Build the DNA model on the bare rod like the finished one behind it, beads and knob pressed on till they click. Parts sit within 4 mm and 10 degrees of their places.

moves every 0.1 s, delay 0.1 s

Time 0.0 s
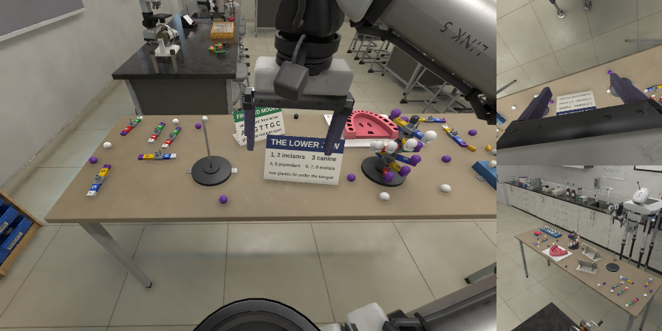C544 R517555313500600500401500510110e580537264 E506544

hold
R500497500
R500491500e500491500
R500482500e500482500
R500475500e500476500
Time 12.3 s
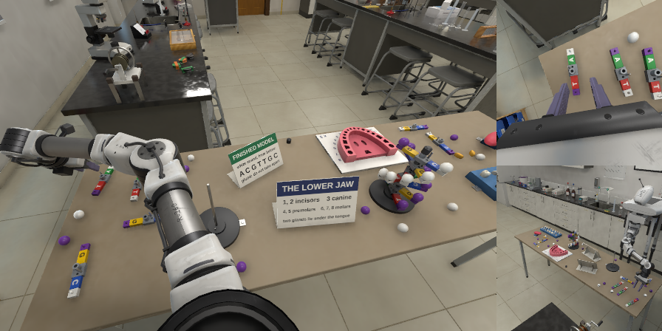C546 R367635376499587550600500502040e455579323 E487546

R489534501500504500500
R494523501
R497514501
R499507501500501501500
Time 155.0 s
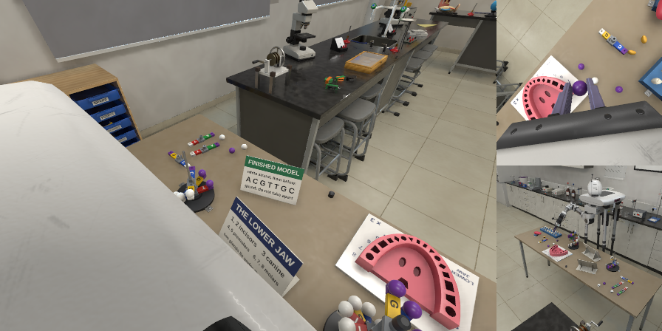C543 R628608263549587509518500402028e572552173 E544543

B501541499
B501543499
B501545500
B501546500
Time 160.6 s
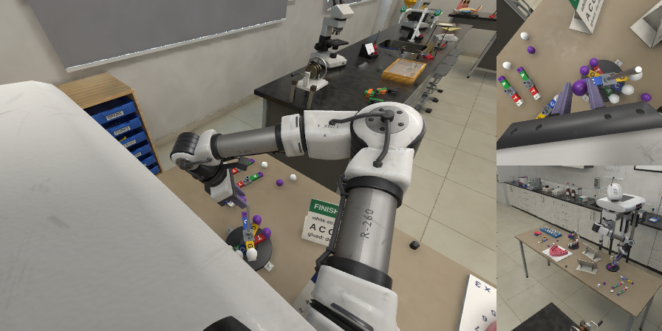C543 R498626344549586510518501402028e551549314 E544543

R493513497
R498506499
R500503499499500500500
hold
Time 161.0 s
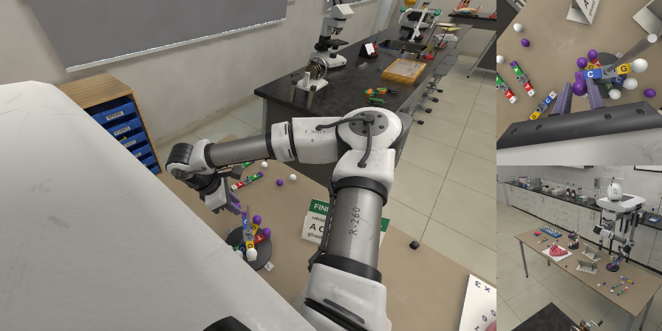C543 R495631343549587510518501402028e548552317 E544543

R500500500
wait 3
R504500501500499500490
R509501502
R515505503500500500500
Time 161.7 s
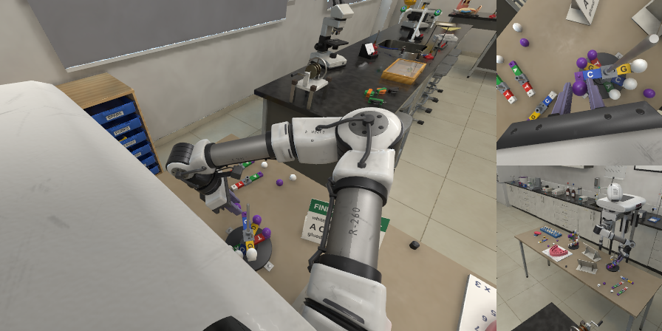C543 R495631343549587509519500402028e548552317 E544543

R517509504
R512512503
R505512501
R501512500
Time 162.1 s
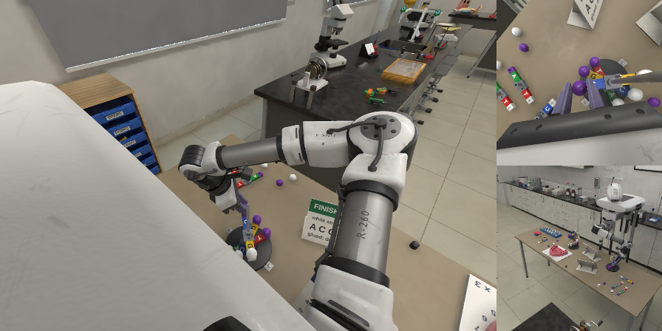C543 R501634344549587509518500402027e552553315 E544543

R500512500
R499510501497500500500
R499508501495500500500
R500509501495500499500
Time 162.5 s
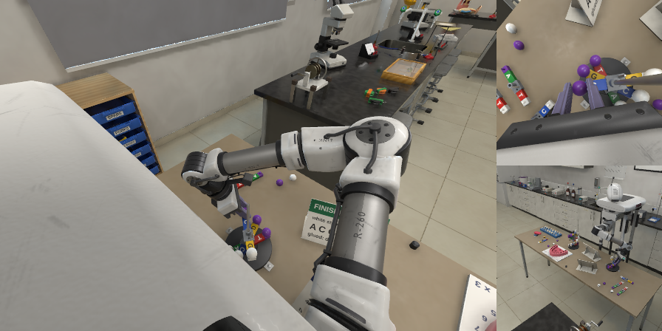C543 R501639345549587508519499402027e552556316 E544543

R500511501497500499500
R500515501
R500518501
hold
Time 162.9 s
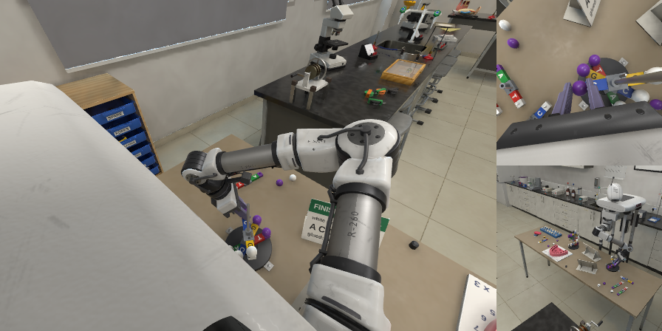C542 R501641345551586504518493402027e550558318 E544543

R501517501
hold
hold
R501510501
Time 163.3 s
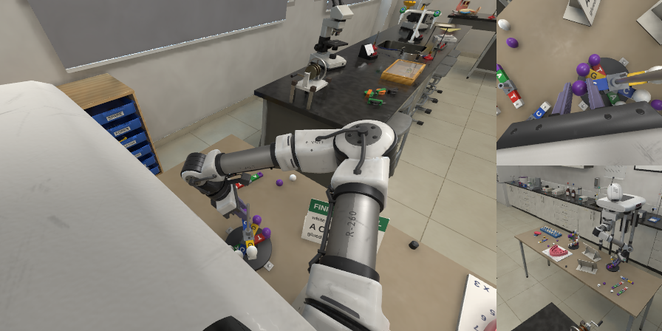C542 R501641345552586504518494402027e550559319 E544543

R501505501
R501499501501500503500
R500495501503500502500
R499492500504500501500
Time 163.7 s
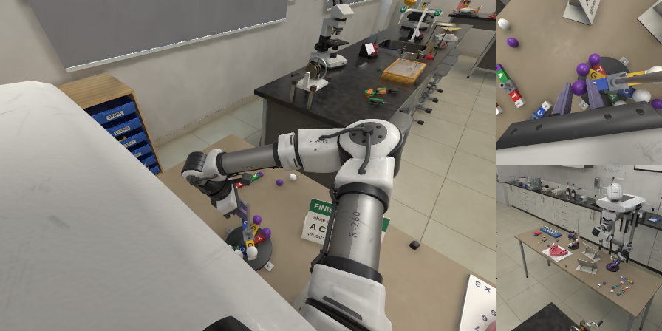C543 R501640344550587505518496402027e551558317 E544543

R499492500504500501500
R499495500503500501500
hold
hold
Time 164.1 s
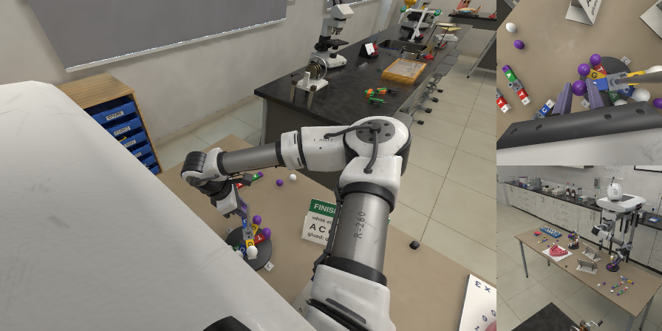C543 R501638344549587510519500402027e552556316 E544543

R500500500
hold
hold
R500503500
R500505500500500500510
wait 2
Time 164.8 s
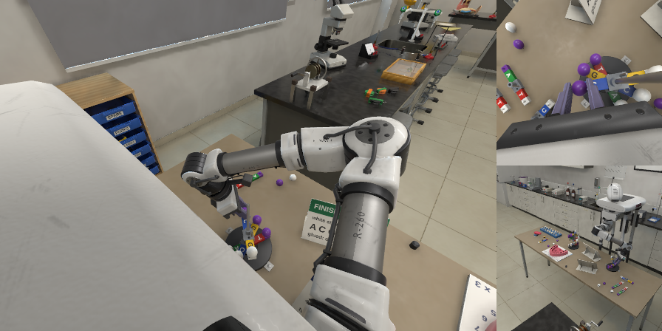C543 R501639344549587510518500402027e552556316 E544543

hold
hold
hold
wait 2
R498496500
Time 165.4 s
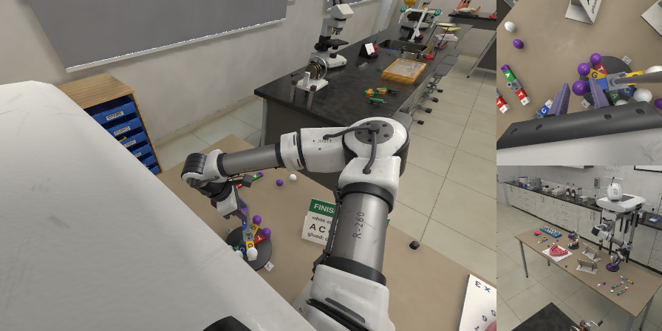C543 R501639344549587510518500402037e552556316 E544543

R496491499500500500504
R493482500500499500500
R490476502499497502500
R488477510499494503500
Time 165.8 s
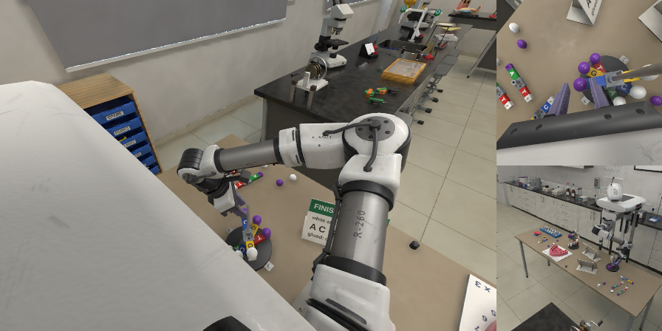C543 R499634344548587510519500402037e551554316 E544543

R488484520498492505500
R488495533498491506500
R489504543498490507500
R489511550498489507500
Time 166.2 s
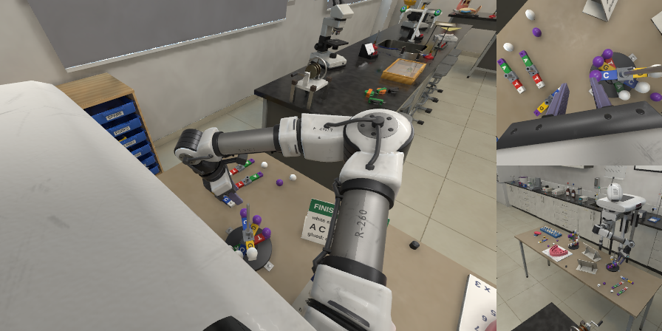C543 R494629355541591513530500405041e550552316 E544543

R490514554498489506500
R491516555498490506500
R491516556497490506500
R491516555497489507500
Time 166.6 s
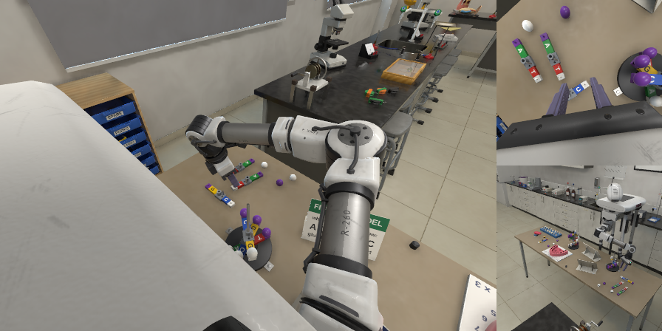C543 R490634376530594514544500410041e546560320 E544543

R490518554497489507500
R491520553497489506500
R491522550497490505500
R494523541498491505500
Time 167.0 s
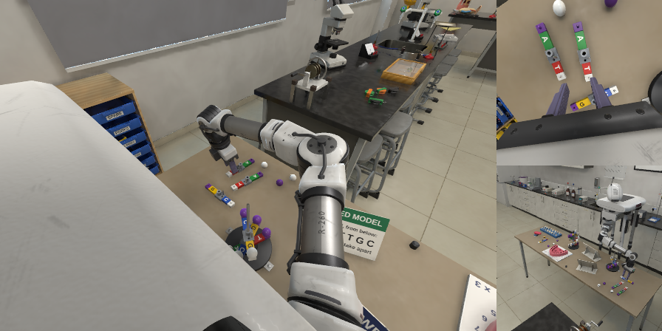C543 R487641399520597513557499418041e536570325 E544543

R496522530498492504500
R498518518499494503500
R499513509
R500507503500499501500
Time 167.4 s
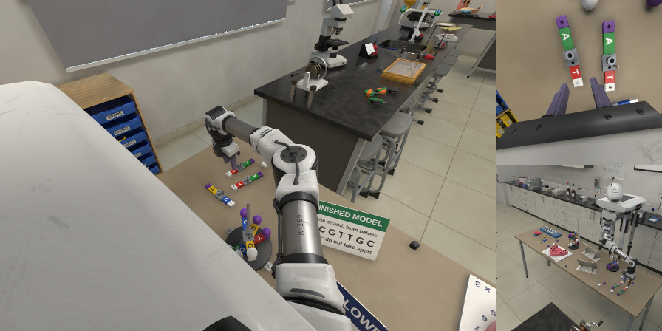C543 R486649409514598511565500424041e524578327 E544543

hold
hold
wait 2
R501501503
R503504505
